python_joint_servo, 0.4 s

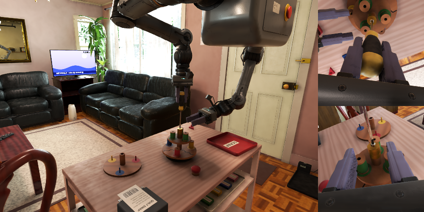R joints 39 53 -125 98 42 19 -137, 285 -116 987, 40 88 -26, 91 -42 0, 47. L joints 86 -2 -108 105 -74 -9 157, 310 -61 1105, 0 -1 -100, 62 79 -1, 27. Torso joints 745. Base. Camera -292 661 1330, 70 -66 -27, -69 -73 1
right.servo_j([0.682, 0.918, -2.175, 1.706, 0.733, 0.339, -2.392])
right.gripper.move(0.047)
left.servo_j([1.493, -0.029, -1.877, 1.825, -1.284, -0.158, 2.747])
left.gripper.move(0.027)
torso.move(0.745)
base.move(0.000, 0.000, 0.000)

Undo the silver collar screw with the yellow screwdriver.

right.servo_j([0.670, 0.906, -2.170, 1.682, 0.740, 0.345, -2.385])
left.servo_j([1.531, -0.038, -1.910, 1.834, -1.242, -0.128, 2.333])
left.gripper.move(0.018)
torso.move(0.751)
